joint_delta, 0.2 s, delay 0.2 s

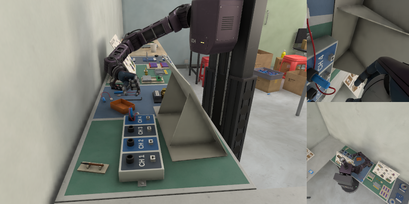R joints 59 38 -81 85 -38 53 8, 470 26 138, 41 84 -34, -91 41 -7, 14, tips 12 21 105, 13 58 106, 5 37 62, -8 34 56, -18 33 50. Torso joints 689. Base. Camera 774 764 460, -44 -80 -41, -88 48 0

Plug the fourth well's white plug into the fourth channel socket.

R496618513623509498515499t500500500i500500500m500499500r500500500l499500499 B500500500
